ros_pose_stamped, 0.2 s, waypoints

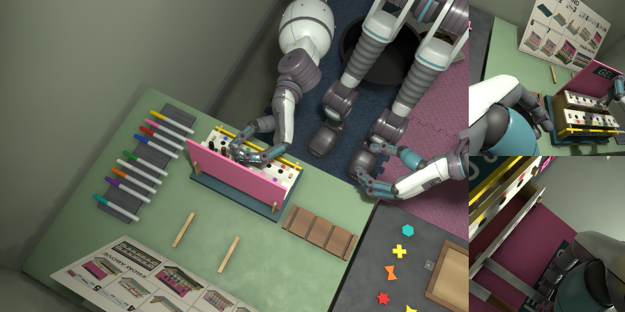R 605 -171 211, 88 -47 10, 47 88 -1, 6, tips 22 43 153, 30 70 155, 6 70 154. L 442 86 163, -12 -88 -47, -95 -3 31, 40, tips 21 -28 153, 30 -88 155, 6 -88 154. Camera 927 47 1147, -30 -22 -93, -57 82 -1
right_pose: {position: {x: 0.6052, y: -0.1708, z: 0.2112}, orientation: {x: 0.162, y: 0.652, z: -0.184, w: 0.717}}
right_gripper: {position: 0.0060}
right_thumb: {thumb_x: 0.0218, thumb_y: 0.0435, thumb_z: 0.1528}
right_index: {index_x: 0.0301, index_y: 0.0697, index_z: 0.1546}
right_middle: {middle_x: 0.0059, middle_y: 0.0700, middle_z: 0.1543}
left_pose: {position: {x: 0.4417, y: 0.0860, z: 0.1633}, orientation: {x: 0.669, y: -0.535, z: 0.263, w: 0.445}}
left_gripper: {position: 0.0400}
left_thumb: {thumb_x: 0.0215, thumb_y: -0.0278, thumb_z: 0.1531}
left_index: {index_x: 0.0300, index_y: -0.0882, index_z: 0.1548}
left_middle: {middle_x: 0.0057, middle_y: -0.0882, middle_z: 0.1545}

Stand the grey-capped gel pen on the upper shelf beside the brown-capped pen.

right_pose: {position: {x: 0.6045, y: -0.1707, z: 0.1915}, orientation: {x: 0.164, y: 0.652, z: -0.188, w: 0.716}}
right_gripper: {position: 0.0000}
right_thumb: {thumb_x: 0.0236, thumb_y: 0.0660, thumb_z: 0.1448}
right_index: {index_x: 0.0295, index_y: 0.0550, index_z: 0.1487}
right_middle: {middle_x: 0.0061, middle_y: 0.0624, middle_z: 0.1514}
left_pose: {position: {x: 0.4415, y: 0.0864, z: 0.1632}, orientation: {x: 0.668, y: -0.535, z: 0.263, w: 0.445}}
left_gripper: {position: 0.0402}
left_thumb: {thumb_x: 0.0211, thumb_y: -0.0271, thumb_z: 0.1531}
left_index: {index_x: 0.0299, index_y: -0.0877, index_z: 0.1548}
left_middle: {middle_x: 0.0057, middle_y: -0.0878, middle_z: 0.1544}
